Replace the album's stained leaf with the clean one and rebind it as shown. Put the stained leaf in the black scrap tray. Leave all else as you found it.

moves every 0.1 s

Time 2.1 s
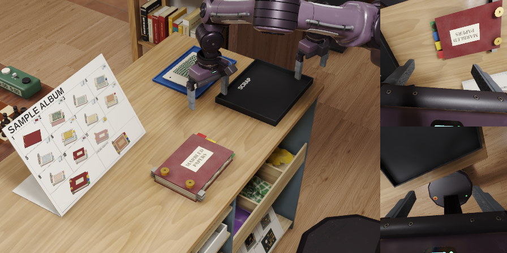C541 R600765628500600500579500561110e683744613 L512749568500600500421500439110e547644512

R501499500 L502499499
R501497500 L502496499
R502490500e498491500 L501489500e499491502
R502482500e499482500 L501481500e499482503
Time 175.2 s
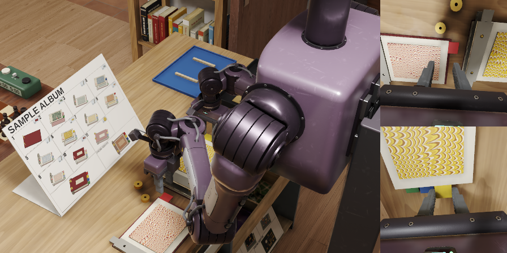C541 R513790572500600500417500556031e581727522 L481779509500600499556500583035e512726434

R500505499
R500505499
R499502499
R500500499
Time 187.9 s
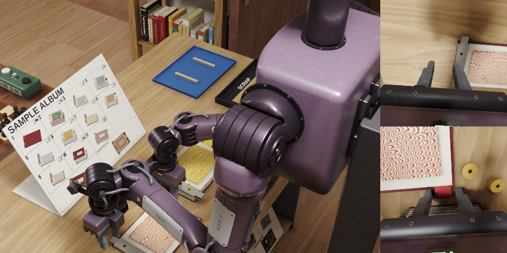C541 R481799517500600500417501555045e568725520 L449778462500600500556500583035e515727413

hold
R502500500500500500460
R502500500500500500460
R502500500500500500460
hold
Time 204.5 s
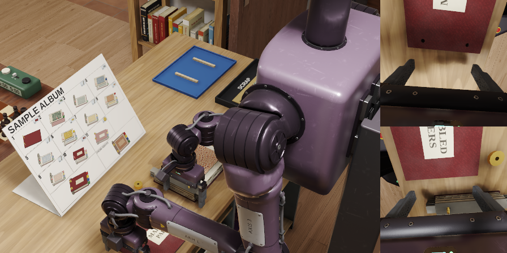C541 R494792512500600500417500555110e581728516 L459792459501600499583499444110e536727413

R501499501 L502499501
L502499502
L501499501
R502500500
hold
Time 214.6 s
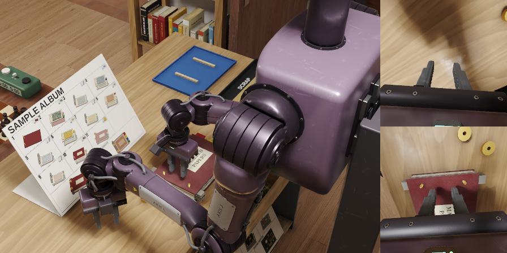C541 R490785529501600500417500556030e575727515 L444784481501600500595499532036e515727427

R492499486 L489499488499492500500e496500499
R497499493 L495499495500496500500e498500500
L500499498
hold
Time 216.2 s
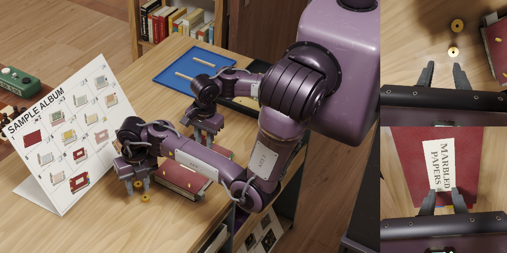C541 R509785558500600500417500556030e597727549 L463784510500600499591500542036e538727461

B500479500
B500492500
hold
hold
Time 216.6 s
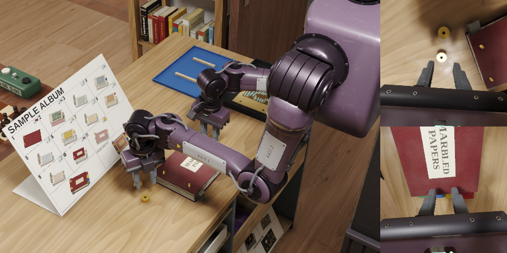C541 R513785564500600500417500556030e600727554 L467784516500600500591500542036e541727466

hold
hold
hold
hold
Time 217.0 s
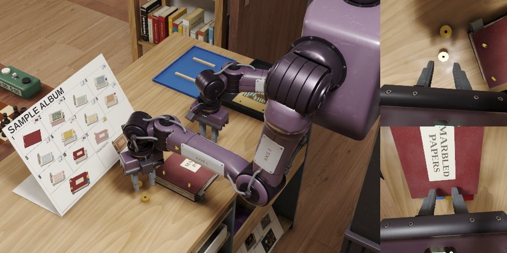C541 R513785563500600500417500556030e600727554 L467784515501600500591500542036e541727466

hold
hold
R501500499 L501500499500499500500
R501506500 L501504500500492500500
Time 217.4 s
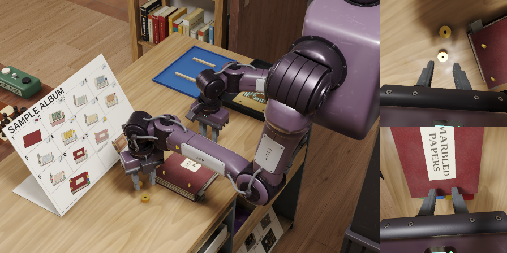C541 R513785563500600500417500556030e600727554 L467785516501600500590499543036e541727466

R501513500 L501509500500483500500
R501514500 L501513500500476500500
R501512501 L501515500500472500500
R501506500 L501513499500476501500
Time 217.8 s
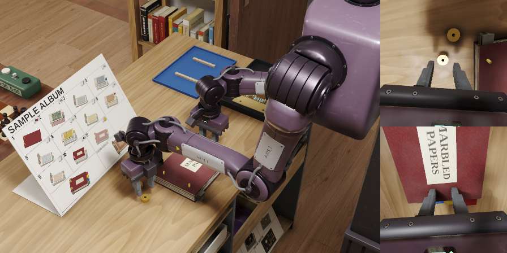C541 R513790563500600500417500556030e600727557 L467790516501600500571499570036e541727469

L502509499499483501500
L501504499499491500500
hold
hold
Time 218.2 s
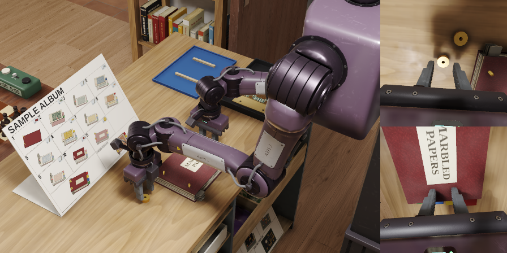C541 R513790563500600500417500556030e600727557 L467793515501600499559500581036e541726471

hold
L500506500
L499513500
L500514500
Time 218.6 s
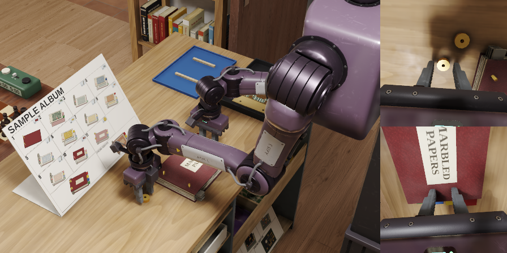C541 R513790563500600500417500556030e600727557 L466796515501600499559500581036e541726473

L501511500
L501506500
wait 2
L501499499500500500464
hold
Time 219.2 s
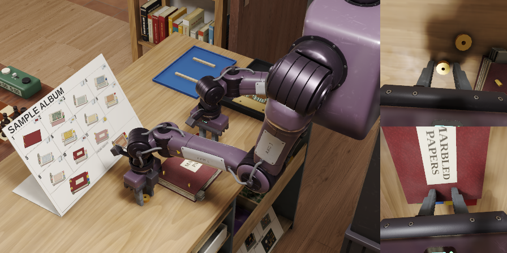C541 R513790563500600500417500556030e600727557 L466799515501600499559500581036e541726474

hold
hold
hold
hold
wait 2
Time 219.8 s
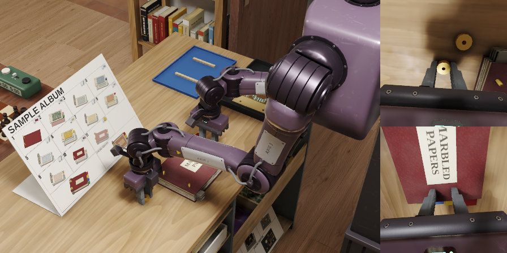C541 R513790563500600500417500556030e600727557 L466799515501600499559500581024e541726474

L501491500
L501481500
L504473500
L510468501500499500500
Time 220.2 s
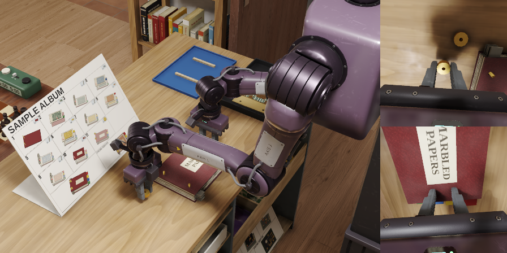C541 R513790563500600500417500556030e600727557 L467794515501600500559500581024e541727471

L523470503
L535476505500498500500
L543480506500497500500
L545482507e506501473
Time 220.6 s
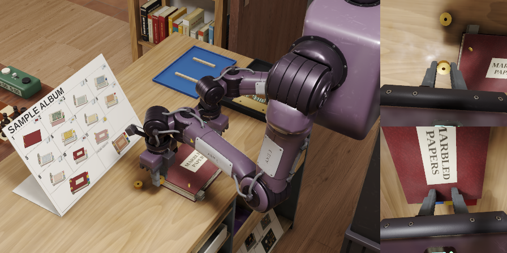C541 R513790563500600500417500556030e600727557 L478782517500600500557500582024e543728459

L541485506500498499500
L535488505500498499500
L526491504500498499500
L518494502
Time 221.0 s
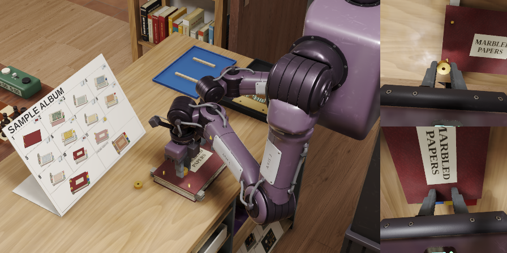C541 R513790563500600500417500556030e600727557 L495775520500600500554500584024e544727450

L509497501
L504499500
hold
hold
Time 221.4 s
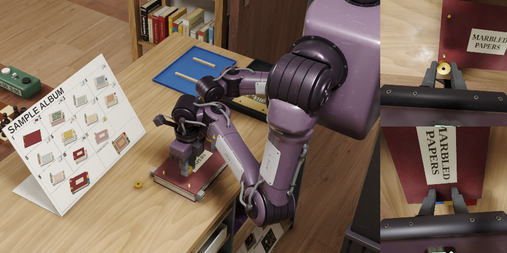C541 R513790563500600500417500556030e600727557 L498775520501600500554500584024e543727449

L502508500
L503517500
L503521501
L502520500
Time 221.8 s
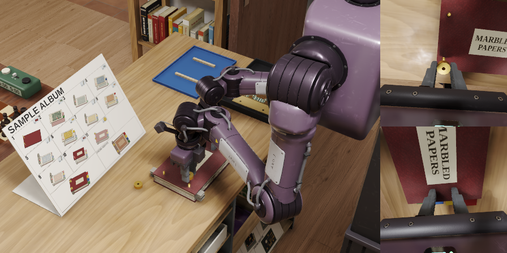C541 R513790563500600500417500556030e600727557 L498782520501600500554500584024e548728452

L501516499
L501511500
L501507500
L501506499
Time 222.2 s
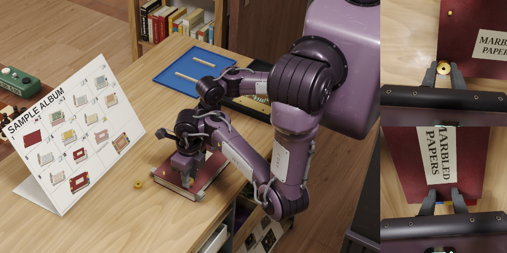C541 R513790563500600500417500556030e600727557 L498787520501600500554500584024e552728455

L501505500
L501506500
hold
hold
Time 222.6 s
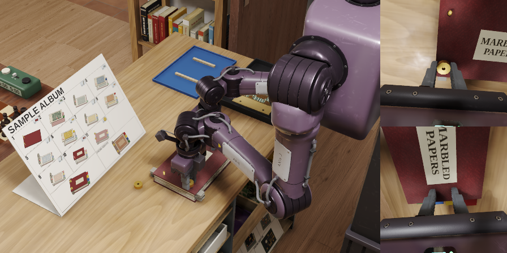C541 R513790563500600500417500556030e600727557 L498789520501600500554500584024e553728456

L500501499500522500500
L500501499500543500500
L500501499500551500500
L500501499501552500500
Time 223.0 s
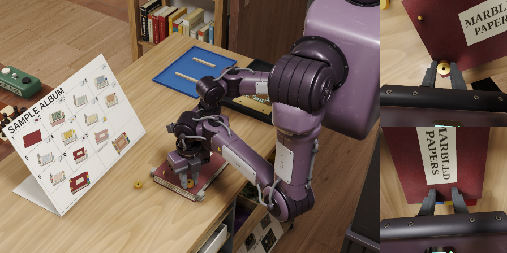C541 R513790563500600500417500556030e600727557 L498789520501600499593499538024e555728454

L500501499501552500500
L500501499500552500500
L500501499500552500500
L500501499500553500500
